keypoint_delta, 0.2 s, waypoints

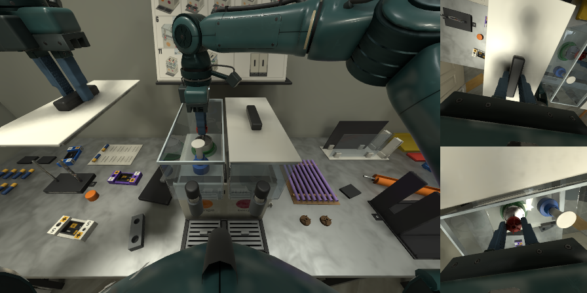R -51 233 352, 0 100 0, 0 0 -100, 31. L -277 111 281, 1 100 0, 100 -1 0, 21. Base. Head 0 41. Camera 531, 0 66 75, 100 0 0

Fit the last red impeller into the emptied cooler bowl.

R500513500500500469500500531 L500499500479501499521500499 B500500500 E500500
